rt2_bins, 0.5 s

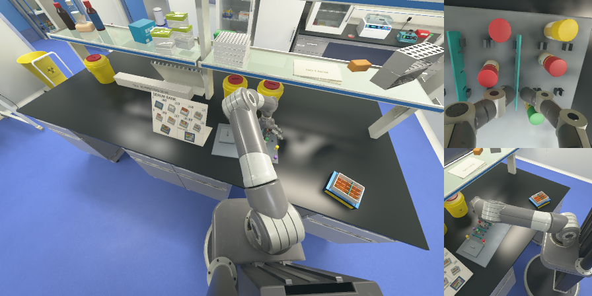R 672 -171 49, -3 -11 -99, -19 -97 12, 5, tips 0 -16 176, 30 124 157, 0 13 178, -30 125 157. Base. Camera 11 154 892, 55 -2 -83, -4 -100 0

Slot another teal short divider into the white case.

0 128 129 128 128 128 128 255 128 131 127 128 128 128 128 121 126 128 128 128 128 128 128
